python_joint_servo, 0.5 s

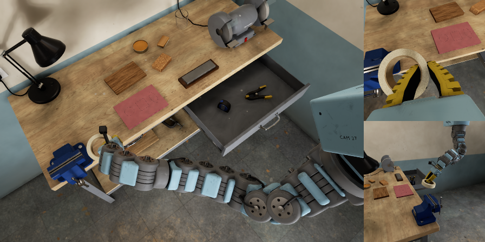R joints -3 15 29 16 3 -33 -134, 604 -513 323, -3 -67 -74, -99 -10 13, 13. Torso joints 331. Base. Camera 512 -29 1222, -20 -42 -88, -88 47 -2
arm.servo_j([-0.053, 0.264, 0.509, 0.275, 0.052, -0.571, -2.341])
arm.gripper.move(0.013)
torso.move(0.331)
base.move(0.000, 0.000, 0.000)

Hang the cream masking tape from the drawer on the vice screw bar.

arm.servo_j([-0.052, 0.264, 0.509, 0.276, 0.055, -0.572, -2.339])
arm.gripper.move(0.005)
base.move(0.017, -0.111, 0.256)
